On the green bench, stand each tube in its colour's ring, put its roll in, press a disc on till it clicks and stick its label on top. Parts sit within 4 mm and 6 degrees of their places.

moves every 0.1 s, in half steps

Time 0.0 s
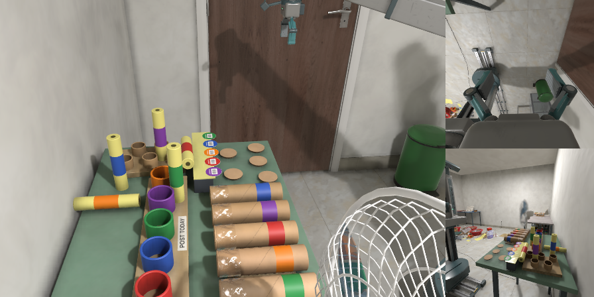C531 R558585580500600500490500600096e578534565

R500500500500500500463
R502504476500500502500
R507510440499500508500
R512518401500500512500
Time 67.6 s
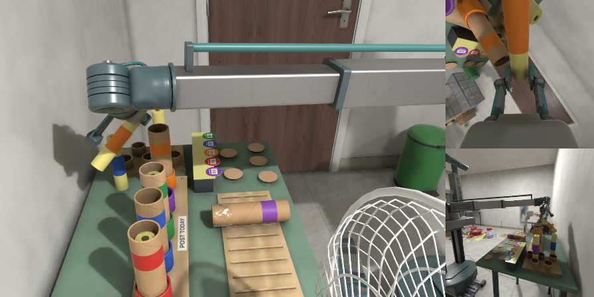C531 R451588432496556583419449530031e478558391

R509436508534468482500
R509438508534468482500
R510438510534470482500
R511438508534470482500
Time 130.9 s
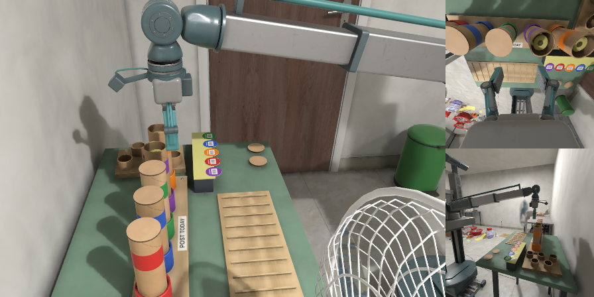C531 R475591411500600500481500598064e497538413

R590522610500482500500
R588532610500482500500
R588542610500482498500
R586548607500482498500
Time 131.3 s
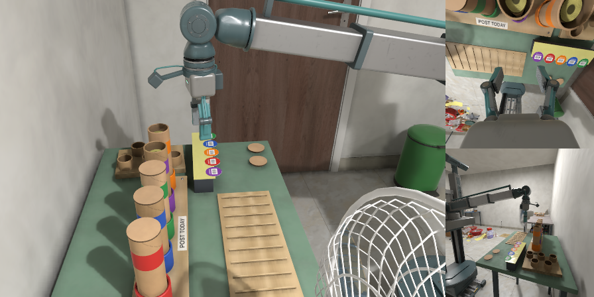C531 R489596429500600500471500596064e512542430

R584556605500482500500
R583560603500482500500
R581564600500482500500
R579568600502482500500
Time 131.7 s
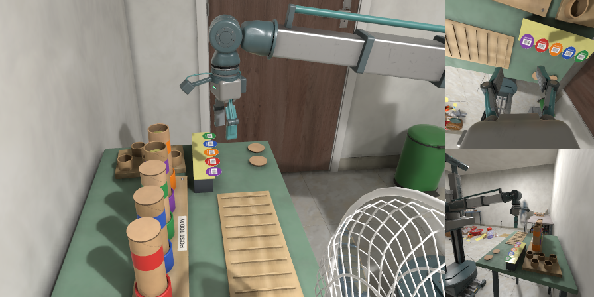C531 R502606446500600499462501592065e525551445

R578572598502482500500
R576578595502482500500
R574580593500482500500
R573584591500480500500
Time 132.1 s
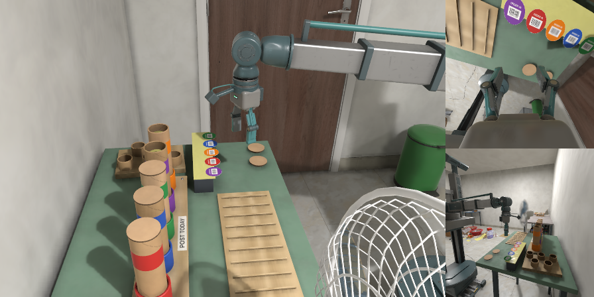C531 R514619462500600500452500588065e538562459

R570588586500482498500
R563590577502482498500
R548584560502486500500
R535572543502488500500
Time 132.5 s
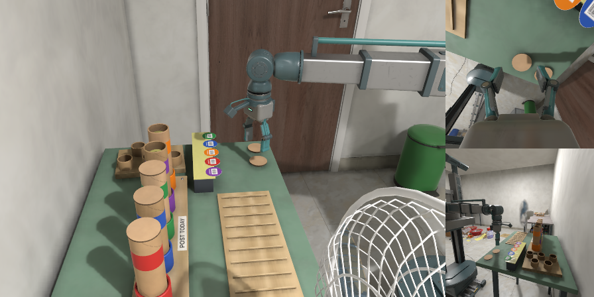C531 R523631473500600500445500583065e548574470

R520548524
hold
hold
hold
hold
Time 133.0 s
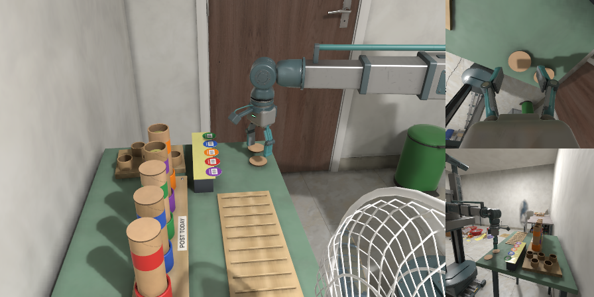C531 R526637476500600501442500581065e551580472

R500526500
R500550500
R500562502
R500552502
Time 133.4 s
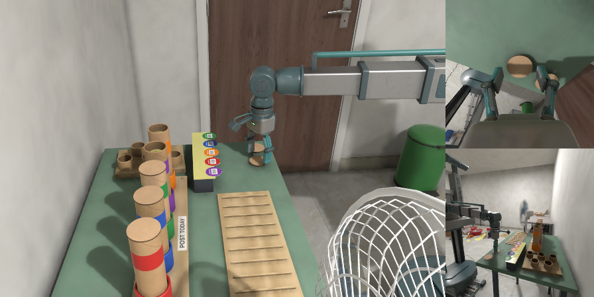C531 R526644477500600501442500582065e550585472

R500534500
R500516500
hold
R500500500498500500480
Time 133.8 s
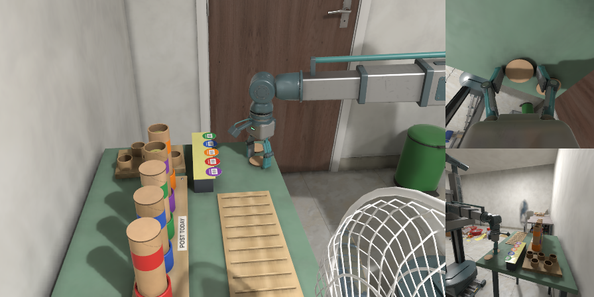C531 R526647477500600501442500582065e550588472

hold
hold
hold
hold
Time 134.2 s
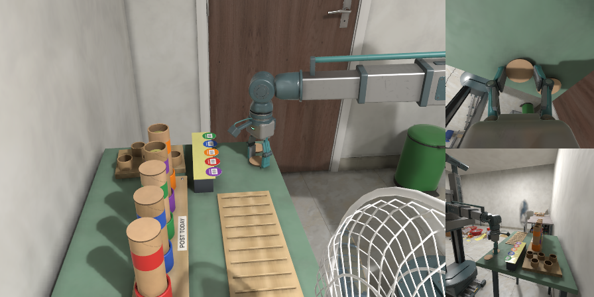C531 R526647477500600500442500582052e550588473

hold
hold
R500500500500500500490
hold
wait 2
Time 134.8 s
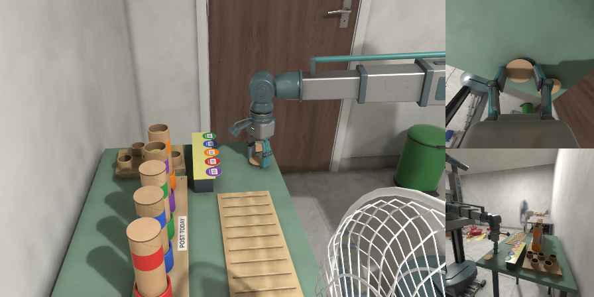C531 R526647477500600500442500582052e550588473

hold
hold
R495468495
R486436487
R467408470
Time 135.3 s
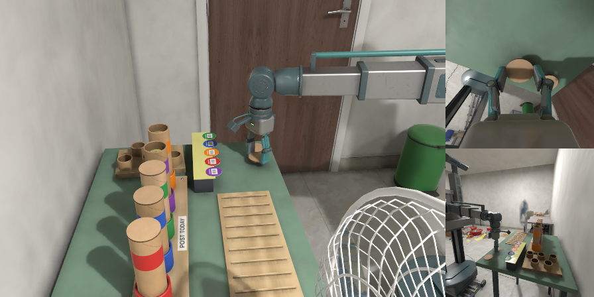C531 R525641475500600500442500582052e550585472

R447398454
R430400438
R421404431
R416408426
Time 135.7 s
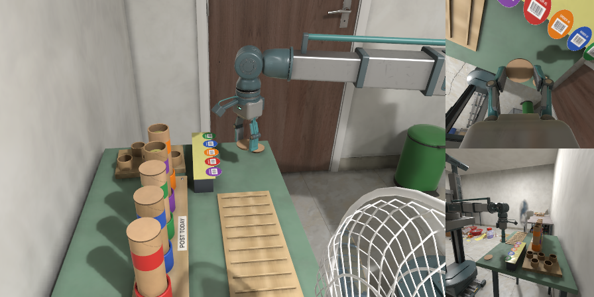C531 R514625466500600500442500582052e540571465

R414412425
R412416425500500500500
R411420423
R409424420
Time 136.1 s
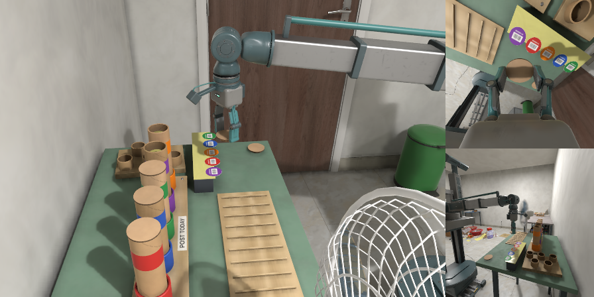C531 R499611453500600500442500581052e526558454

R407426418
R405430418
R404434415
R402442415
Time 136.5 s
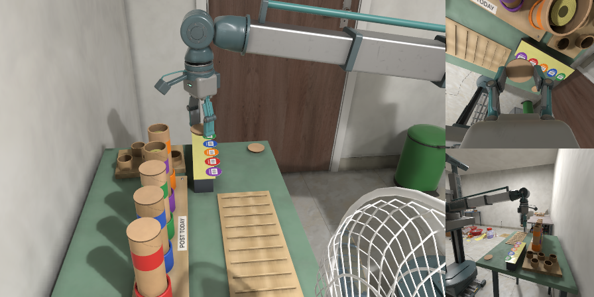C531 R484600440500600500442500581052e511548442

R400446413
R402456413502500500500
R406468416
R418488428
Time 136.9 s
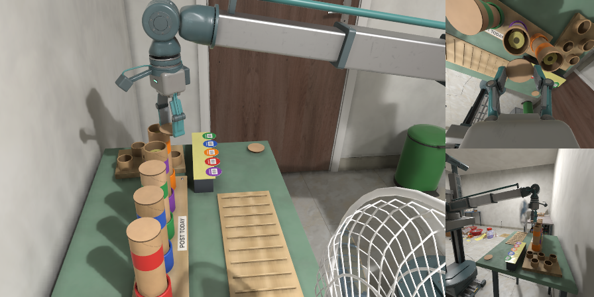C531 R468593425501600501442499581052e495541429

R435504443
R461510466
hold
R495504495
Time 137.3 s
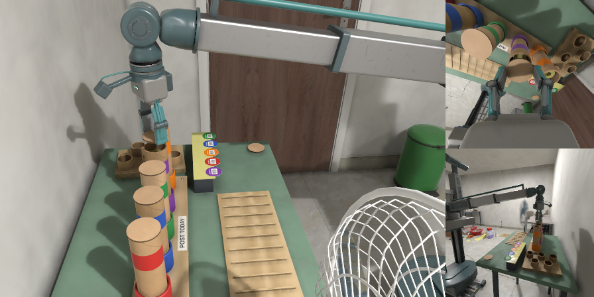C531 R462594420500600501442499582052e486541422

hold
hold
hold
R500514500
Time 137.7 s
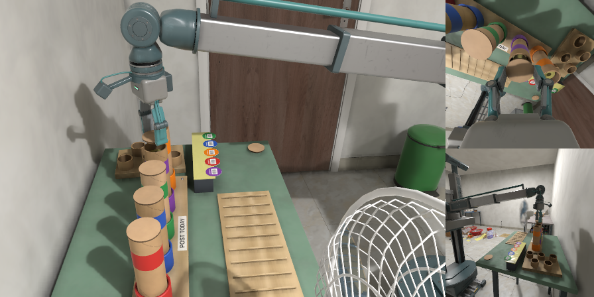C531 R462594420500600501442499582052e486541422

R500526500
R500534500
R500530500
R500524500
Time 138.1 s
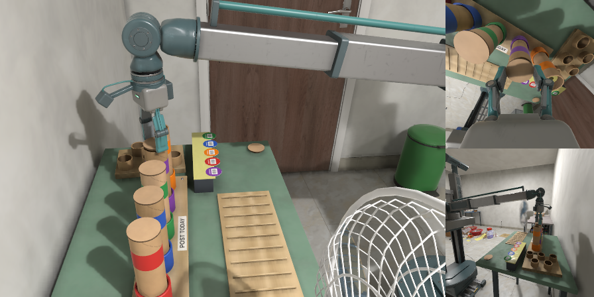C531 R462599420500600501442499582052e486545422

R500522500
R500520500
R500520500
hold
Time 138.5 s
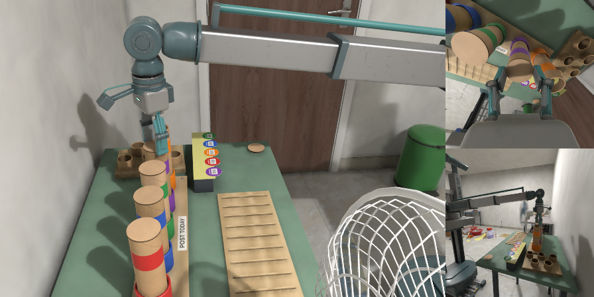C531 R462600419499600501442499581052e486547422

R500518502
R500510502
R500500502
R500494502
R502488502500500498500
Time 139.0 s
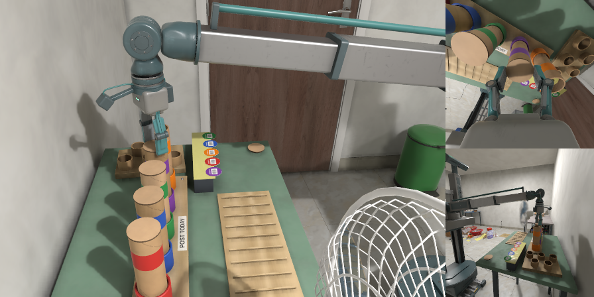C531 R462600420500600501442499582052e486547422

R502488500
hold
hold
R500498500
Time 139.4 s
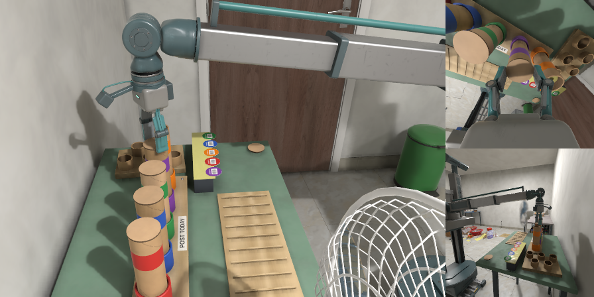C531 R462599420500600501442500581052e486545422

hold
hold
R500504500
R500510500500500500512
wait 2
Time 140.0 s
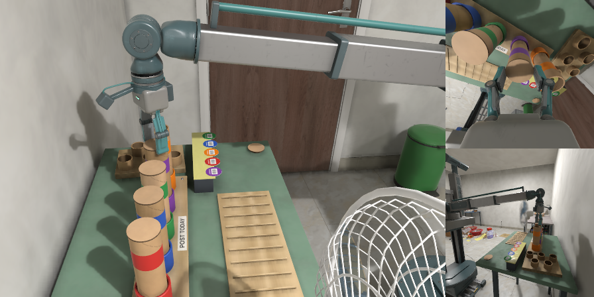C531 R462600420500600501442500581058e486546422

hold
R502496502
R508470512500502500500
R522446526500506500500
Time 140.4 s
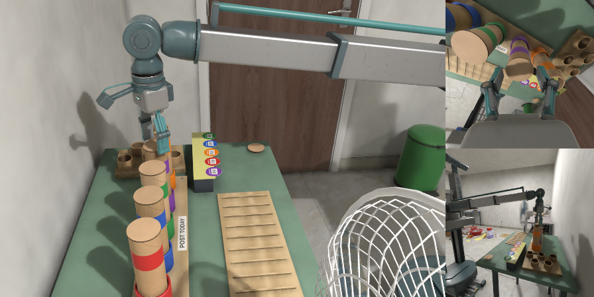C531 R462599420500600501442500582064e487546423

R545448553500512500500
R569472578500516500503
R584504597500518500503
R589524604500518500503
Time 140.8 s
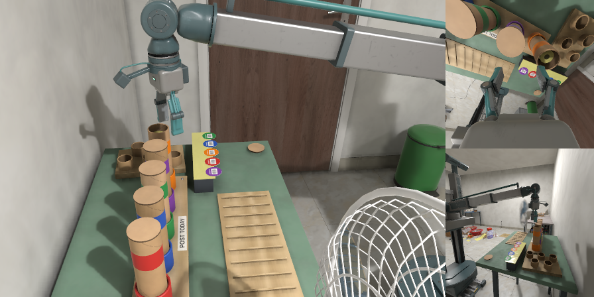C531 R471593431500600501449500586065e496541432

R589534604500518500500
R587542601500518500500
R585548601500518500500
R586552599500518500500
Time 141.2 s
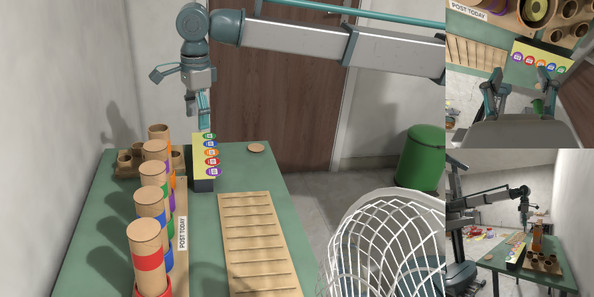C531 R485600448500600500457500591067e510546448

R584554599500518500500
R584556597500518500500
R582560596500518500500
R582564596500520500500
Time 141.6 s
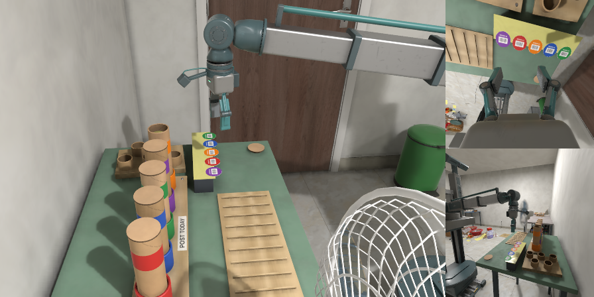C531 R499609464500600500467500594067e524555462

R580564594500518500500
R580566594500518500500
R581570592500518498500
R577572589500518498500
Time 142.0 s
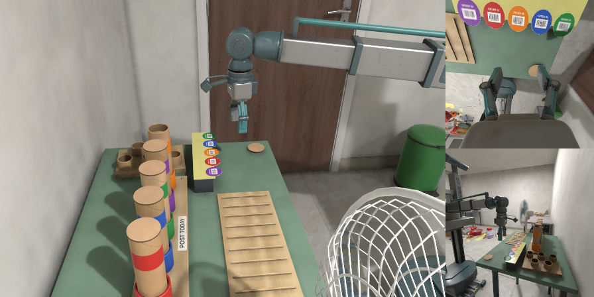C531 R512620479500600500477500597067e537564476

R574576585500518500500
R567576579500518500500
R554574563502516500500
R538564546502512500500
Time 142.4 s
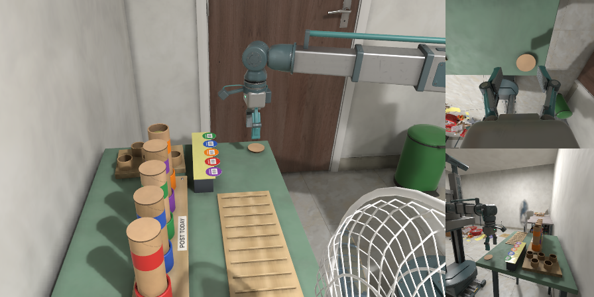C531 R523632493500600499487501599067e547575487

R522544526
R510522512
hold
hold
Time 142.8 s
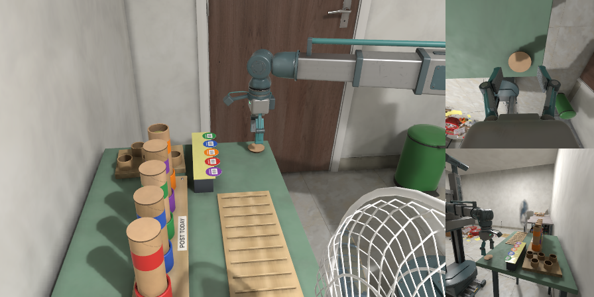C531 R526637496500600500490500599067e550580489

hold
R500526500
R500550500
R500560500
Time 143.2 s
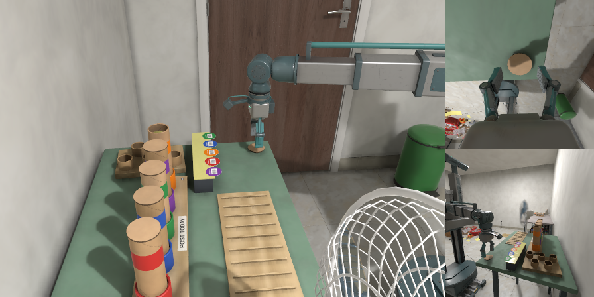C531 R526642496500600500490500599067e550582489

R498552500
R500532500
hold
hold
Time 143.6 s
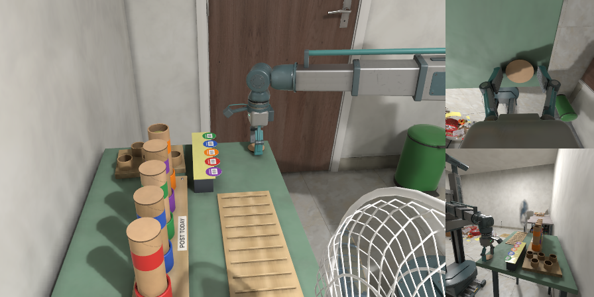C531 R526647496500600500490500599067e550588489

R500500500500502500477
hold
hold
hold
hold
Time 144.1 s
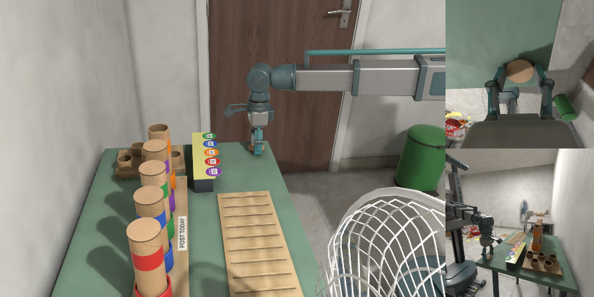C531 R526647496500600500491500600053e550588489

hold
hold
hold
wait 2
R495468495
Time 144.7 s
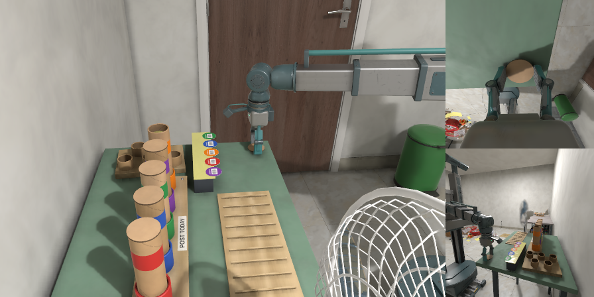C531 R526647496500600500491500600052e550588489

R486436487
R465408471
R445398455
R427400442
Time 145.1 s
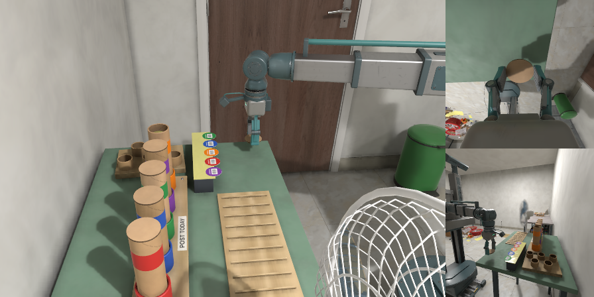C531 R521635492500600500491500600052e546578486

R421404435
R415408432498498500500
R411412429
R410416427
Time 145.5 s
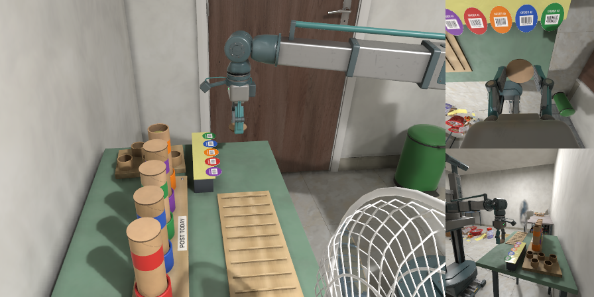C531 R508620481500600500490500600052e532564477

R408420424
R406424424
R404428423
R403432421
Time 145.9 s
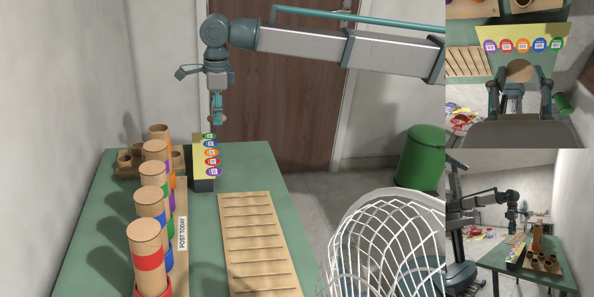C531 R493607469500600500490500599052e517553467

R401434419
R399440416
R397446416498500500500
R399456418
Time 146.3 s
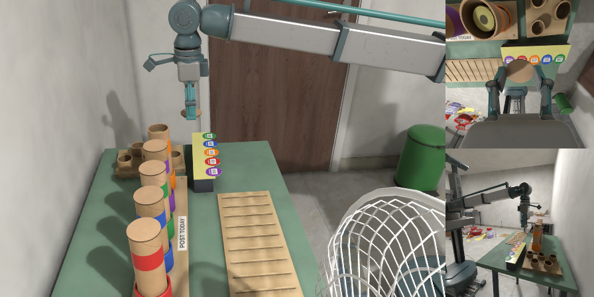C531 R477597455500600500490500599052e501544455

R403468421
R417488432
R435504445
R461510466
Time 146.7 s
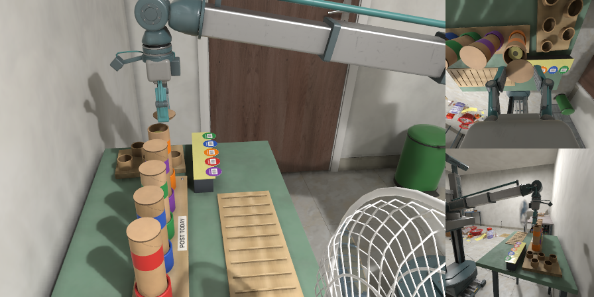C531 R462593443501600499490501599052e487540445

R481508484
hold
hold
hold
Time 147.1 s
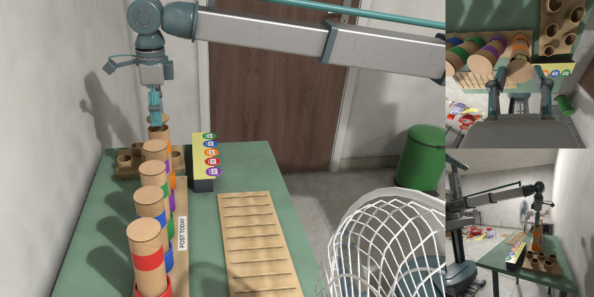C531 R460594441500600499490501599052e484541443

R500514502
R500526502
R500534502
R500530500
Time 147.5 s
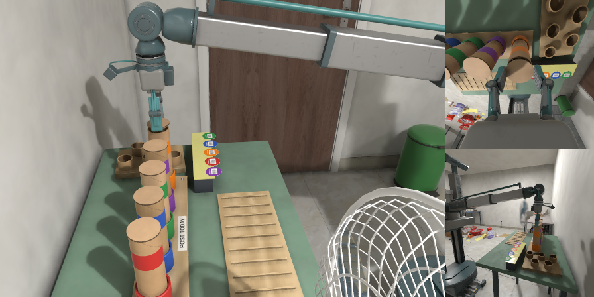C531 R460598442500600499490501599052e484544443

R500524500
R500522500
R500522500
R500520500
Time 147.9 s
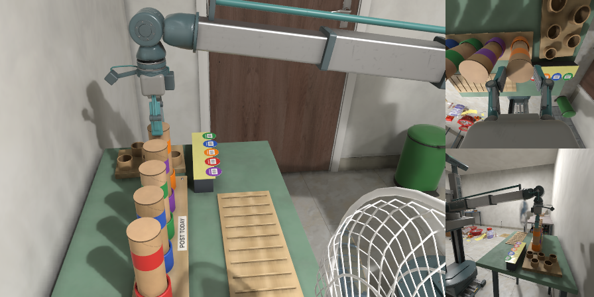C531 R460600442500600499490501599052e484547443

hold
hold
R500510500
R500500500
R500494500
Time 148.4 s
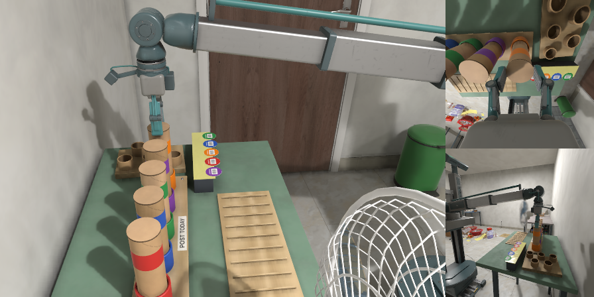C531 R460600442500600499490501599052e484547443

R502490500
R502488498
hold
hold
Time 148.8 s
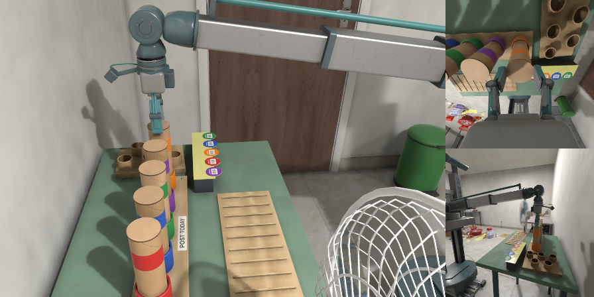C531 R460599442500600499490501599052e485546443

R500498500
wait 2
R500504500
R500508500498500500512
R500510500
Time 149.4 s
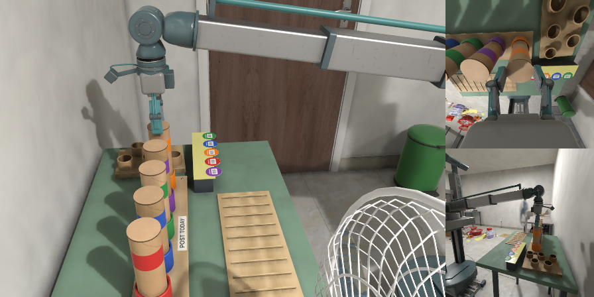C531 R460600442500600499490501599052e485546443

hold
hold
hold
hold
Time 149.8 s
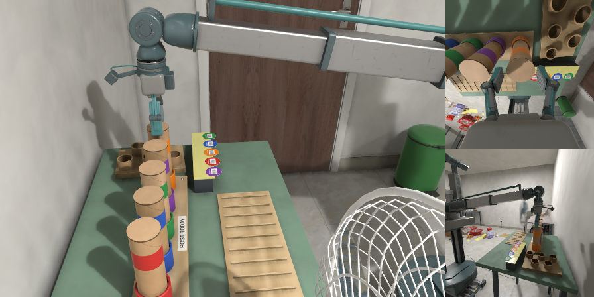C531 R460600442500600498490502599065e485547443

R500496500500502500500
R504474501497508504500
R510452502493516507466
R525448509485526514500
